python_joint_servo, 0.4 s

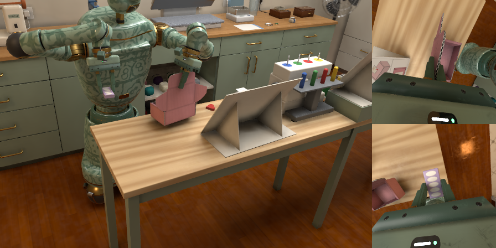R joints 140 54 -96 114 -120 117 -148, 534 -256 973, 25 -6 -97, -22 -98 0, 35. L joints 105 12 -53 73 134 -134 20, 617 25 955, 1 -34 -94, -100 -1 -1, 2. Torso joints 136. Base. Camera 1584 -719 1515, -66 54 -52, 61 79 5
right.servo_j([2.449, 0.943, -1.682, 1.981, -2.087, 2.045, -2.582])
right.gripper.move(0.035)
left.servo_j([1.828, 0.203, -0.919, 1.282, 2.334, -2.337, 0.346])
left.gripper.move(0.002)
torso.move(0.136)
base.move(0.000, 0.000, 0.000)

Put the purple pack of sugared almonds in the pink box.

right.gripper.move(0.032)
left.servo_j([1.825, 0.203, -0.919, 1.284, 2.333, -2.335, 0.346])
left.gripper.move(0.000)
